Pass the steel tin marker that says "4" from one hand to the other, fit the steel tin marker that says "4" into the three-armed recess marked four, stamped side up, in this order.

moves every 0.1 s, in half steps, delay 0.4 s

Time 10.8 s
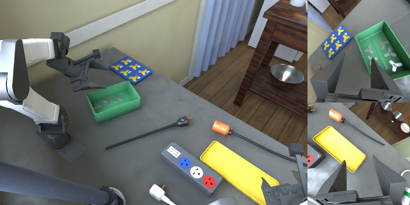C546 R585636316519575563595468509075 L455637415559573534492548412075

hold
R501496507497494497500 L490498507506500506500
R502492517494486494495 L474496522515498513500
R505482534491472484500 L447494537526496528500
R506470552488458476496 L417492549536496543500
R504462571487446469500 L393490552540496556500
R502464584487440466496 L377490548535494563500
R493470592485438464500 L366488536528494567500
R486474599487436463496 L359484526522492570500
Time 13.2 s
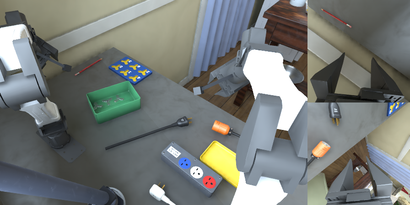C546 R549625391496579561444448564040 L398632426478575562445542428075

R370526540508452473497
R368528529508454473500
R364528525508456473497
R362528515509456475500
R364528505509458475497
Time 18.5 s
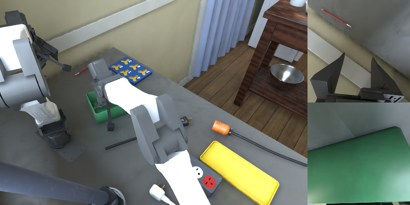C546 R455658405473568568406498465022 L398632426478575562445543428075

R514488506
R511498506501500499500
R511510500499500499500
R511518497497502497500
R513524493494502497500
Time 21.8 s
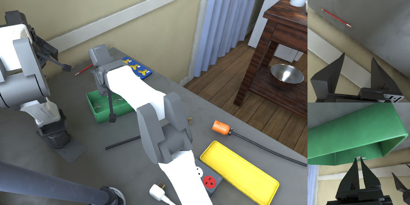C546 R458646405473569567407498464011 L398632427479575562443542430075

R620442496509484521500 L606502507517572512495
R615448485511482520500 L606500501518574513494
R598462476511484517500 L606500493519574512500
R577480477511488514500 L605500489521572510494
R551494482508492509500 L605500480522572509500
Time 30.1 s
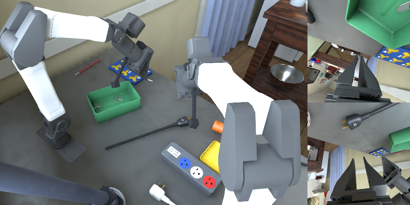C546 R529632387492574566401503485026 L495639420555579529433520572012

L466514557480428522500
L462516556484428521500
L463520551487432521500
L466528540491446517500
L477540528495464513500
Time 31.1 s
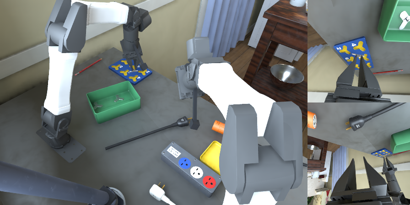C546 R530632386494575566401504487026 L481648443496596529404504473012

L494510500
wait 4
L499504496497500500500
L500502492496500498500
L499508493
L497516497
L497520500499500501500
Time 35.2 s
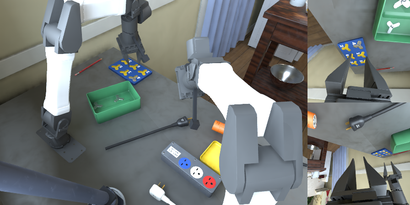C546 R530632386494575566401504487026 L482637436499597526405507470040

hold
hold
hold
hold
hold
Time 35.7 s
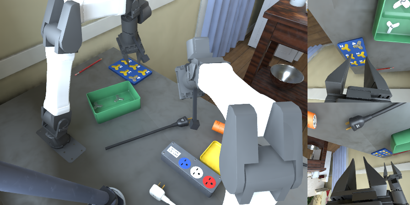C546 R530632386494575566401504487026 L482637436499597526405507470040

hold
hold
hold
hold
hold
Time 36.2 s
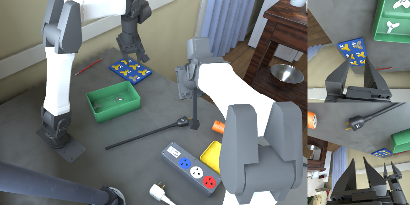C546 R530632386494575566401504487026 L482637436499597526405507470040

done
